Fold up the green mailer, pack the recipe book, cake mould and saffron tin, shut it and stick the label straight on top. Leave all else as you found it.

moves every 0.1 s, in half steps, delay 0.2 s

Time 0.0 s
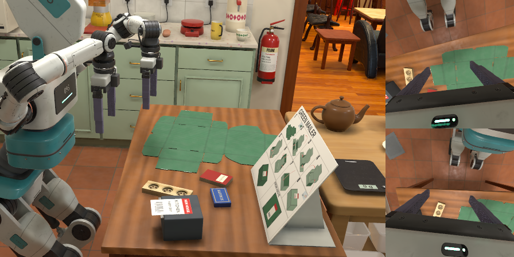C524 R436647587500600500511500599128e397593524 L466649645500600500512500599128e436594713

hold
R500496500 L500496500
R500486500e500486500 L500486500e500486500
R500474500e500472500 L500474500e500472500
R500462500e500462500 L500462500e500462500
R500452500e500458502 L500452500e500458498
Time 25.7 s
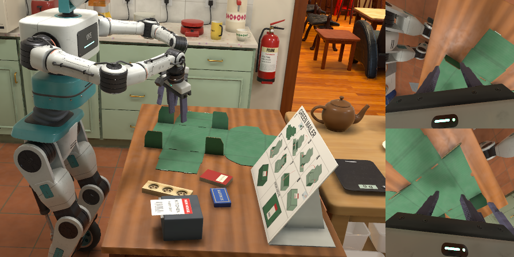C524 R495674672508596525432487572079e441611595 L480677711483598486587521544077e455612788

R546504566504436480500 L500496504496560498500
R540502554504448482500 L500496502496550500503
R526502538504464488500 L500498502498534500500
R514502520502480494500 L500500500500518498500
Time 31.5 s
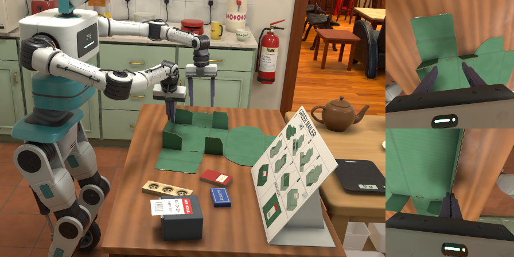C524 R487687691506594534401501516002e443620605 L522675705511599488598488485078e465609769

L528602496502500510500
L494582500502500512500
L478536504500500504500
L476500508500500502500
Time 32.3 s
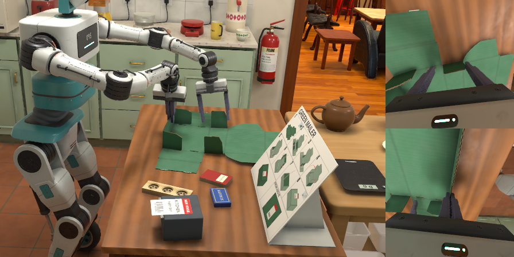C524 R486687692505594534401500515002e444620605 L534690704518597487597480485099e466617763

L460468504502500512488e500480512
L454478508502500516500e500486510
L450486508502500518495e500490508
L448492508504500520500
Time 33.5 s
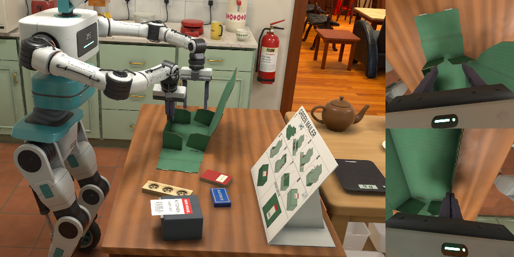C524 R486687692504594534401500514002e443620605 L510679706501599490599497485078e463612772

hold
hold
hold
hold
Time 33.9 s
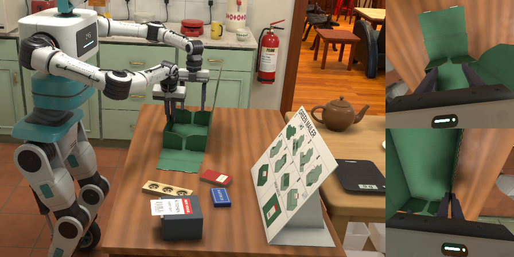C524 R486688692506594534401501515019e443621605 L508680706501599489599497484076e463613773

R504492498
R502450484 L502530504
R500412464498504502500
R500432428492522508500
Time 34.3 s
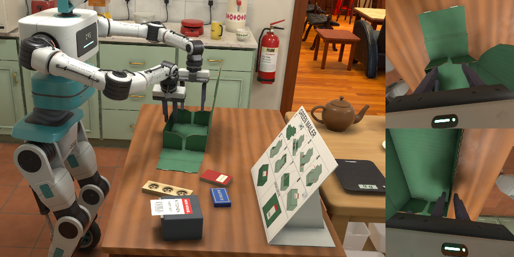C524 R486687691506594534401501515025e443620605 L508680706500599489599498484076e463613773

R502476394486542512488
R501500378482552514500
R501502378480554514483e476472446 L502530504
R501500378480552514500
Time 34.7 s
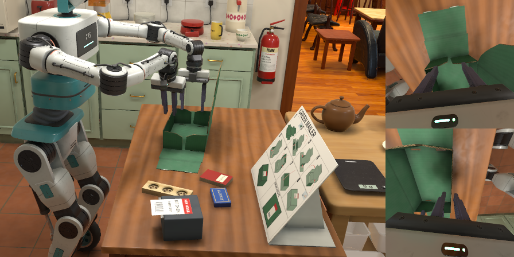C524 R486674676508596528405498532025e441613594 L508680706500599489599498484076e463613773

R499500378482552514493
R501504378482554514500
R503506380482556514500
R508518386486558512500e474492466
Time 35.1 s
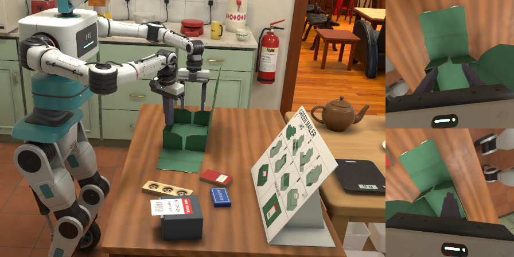C524 R485673649506599511426497567000e435608582 L508680706500599489599498484076e463613773

R514532390492562508500 Le500502498
R522544394496566504500
R526550400498564502500
R524548410500558500500
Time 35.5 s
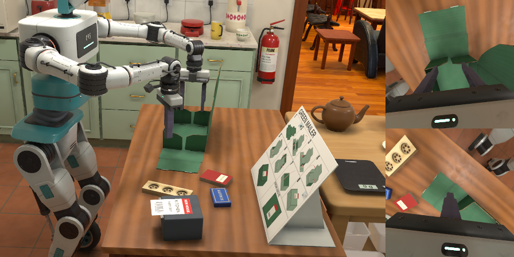C524 R486677624501600501463500593000e429607575 L508680706500599489599498484076e463613773

R520540426500550500500
R514528450498534500500
R510516474498516500500
R506508490500506500500
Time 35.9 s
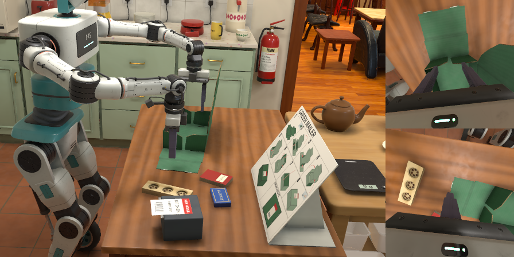C524 R490686604500600501508499600000e424611570 L508680706500599489599498484076e463612773

hold
R504502502
hold
hold
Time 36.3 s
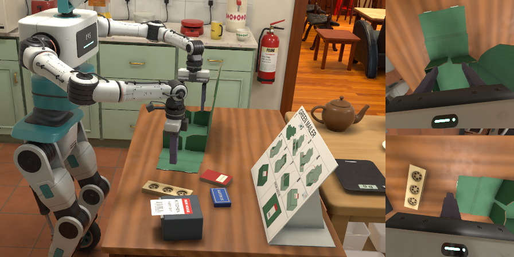C524 R491688600500600500516500599000e424612569 L508680706500599489599498484076e463612773

hold
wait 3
R506506502
R508506502
hold
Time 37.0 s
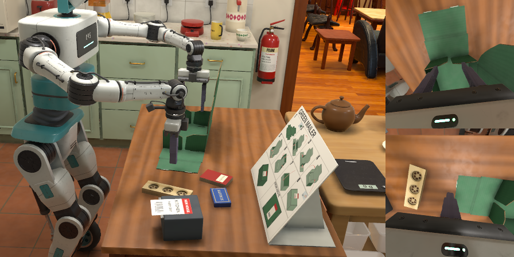C524 R491688600500600500515500599000e424612569 L508680706500599489599498484076e463612773

hold
R506538504500498500500
R508568506
R508562506
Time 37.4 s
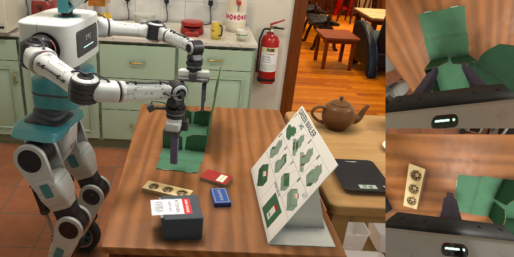C524 R492689601501600500515500599000e424612570 L508680706500599489599498484076e463612773

R508536506
R506518516
R506506524
R506492522
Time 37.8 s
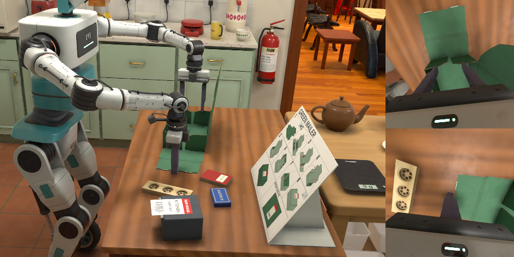C524 R493700602500600500514500599000e425618573 L508680706500599489599498484076e463612773

R506478516e508480502
R508466520502498500500e504480500
R506462524e506484502
R508462530
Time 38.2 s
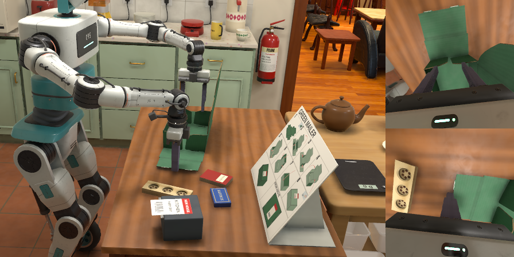C524 R493696604500600499515501599000e427616573 L508680706500599490599498485076e463612773

R508462538
R510464548
R510468548
R506476518
